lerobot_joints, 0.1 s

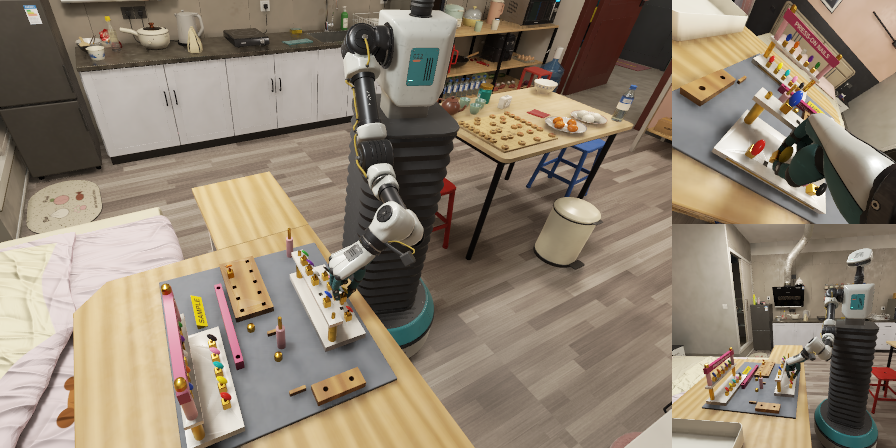R joints 37 -2 52 -45 -80 81, 583 -325 77, 2 -11 -99, 26 -96 12, 4, tips 15 33 124, 16 59 126, 7 45 63, -10 42 56, -22 41 51. Torso joints 452. Base. Camera 1205 -486 801, -77 17 -62, 18 98 5
{"j1.pos": 36.6, "j2.pos": -2.4, "j3.pos": 51.9, "j4.pos": -45.2, "j5.pos": -79.9, "j6.pos": 81.1, "grip.pos": 4, "thumb_x.pos": 15.4, "thumb_y.pos": 33.0, "thumb_z.pos": 124.2, "index_x.pos": 16.3, "index_y.pos": 58.6, "index_z.pos": 125.7, "middle_x.pos": 6.6, "middle_y.pos": 45.0, "middle_z.pos": 62.6, "ring_x.pos": -9.7, "ring_y.pos": 42.5, "ring_z.pos": 55.9, "little_x.pos": -21.9, "little_y.pos": 41.4, "little_z.pos": 50.7, "t1.pos": 452.1, "forward.pos": 0.0, "left.pos": 0.0, "turn_left.pos": 0.0}

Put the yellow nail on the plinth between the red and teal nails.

{"j1.pos": 36.6, "j2.pos": -2.4, "j3.pos": 50.5, "j4.pos": -45.3, "j5.pos": -78.8, "j6.pos": 82.0, "grip.pos": 0, "thumb_x.pos": 17.0, "thumb_y.pos": 46.9, "thumb_z.pos": 120.2, "index_x.pos": 18.5, "index_y.pos": 43.3, "index_z.pos": 120.0, "middle_x.pos": 6.5, "middle_y.pos": 45.0, "middle_z.pos": 62.5, "ring_x.pos": -9.9, "ring_y.pos": 41.9, "ring_z.pos": 56.2, "little_x.pos": -21.5, "little_y.pos": 41.4, "little_z.pos": 50.7, "t1.pos": 452.1, "forward.pos": 0.0, "left.pos": 0.1, "turn_left.pos": 0.0}
